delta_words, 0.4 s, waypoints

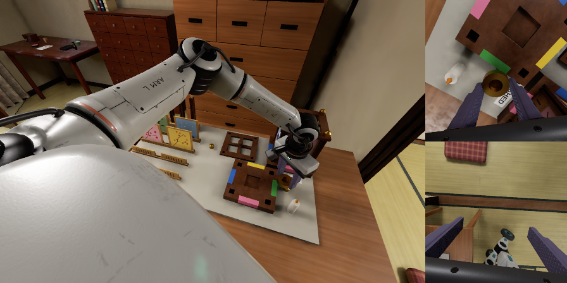R 632 122 -268, 0 100 0, -38 0 -92, 128. L 266 542 356, 14 99 7, -44 0 90, 51. Base. Head 46 45. Camera 623, 0 70 71, 100 0 0

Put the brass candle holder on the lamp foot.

R right 0 tipaway 0 L left 94 away 13 tipaway 0 close 10 B500500500 E499500
